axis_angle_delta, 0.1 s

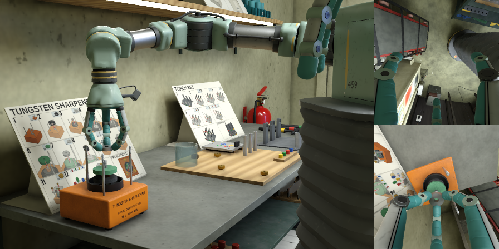R 621 -258 183, -1 0 -100, -1 100 0, 26, tips 0 -21 146, 18 10 146, -18 10 146. L 346 358 387, 0 0 -100, 0 -100 0, 142, tips 0 82 147, 71 -41 147, -71 -41 147. Base. Camera 604 796 397, -17 -97 -16, -99 17 0

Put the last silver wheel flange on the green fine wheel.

right position: 0.6 0.5 -1.6; rotation: -0.04 -0.99 -0.13 0.3; gripper: 1.1; thumb: 0.0 0.8 -0.3; index: -1.0 -0.6 -0.4; middle: 1.0 -0.7 -0.5
left position: 0.1 0.0 0.0; rotation: 0.20 0.97 0.11 0.1
base: 0.0 0.0 0.0
